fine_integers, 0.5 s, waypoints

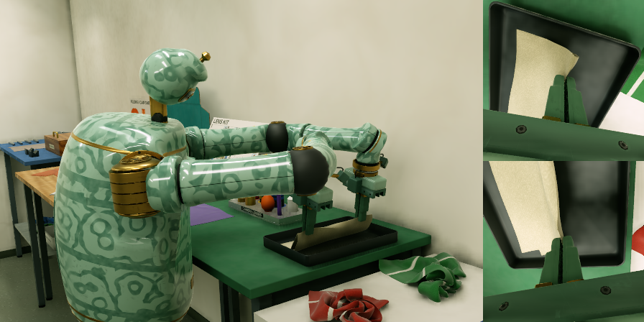R 449 70 917, -9 16 -98, 52 -83 -18, 2. L 600 158 917, -9 15 -98, 53 -83 -18, 2. Base. Camera 296 -1278 1336, 0 98 -17, 100 -1 -5
44942,6989,91669,-28487,-8175,644,180,60018,15794,91750,-28511,-8301,602,181,0,0,0

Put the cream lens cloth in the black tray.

45533,5988,91165,-28308,-8127,787,0,60632,14796,91186,-28329,-8244,668,10,8,6,1
